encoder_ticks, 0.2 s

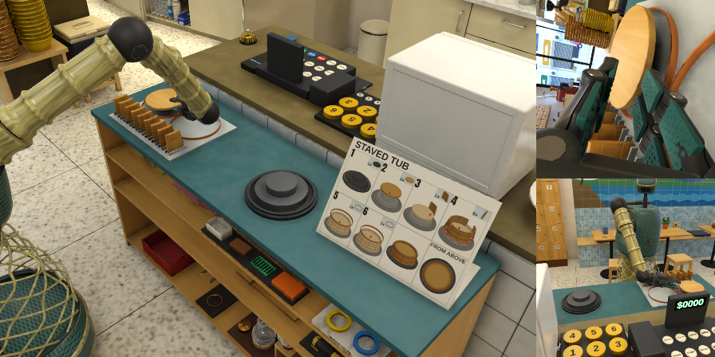R joints 125 22 8 94 -111 60 -55, 833 -135 73, 21 93 -29, -5 -29 -96, 27. Torso joints 506. Camera -227 -1496 1052, 59 51 -62, 65 -76 0
3465,2294,2137,3115,788,2733,1422,27,506

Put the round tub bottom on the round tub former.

3444,2291,2150,3108,792,2721,1413,23,506
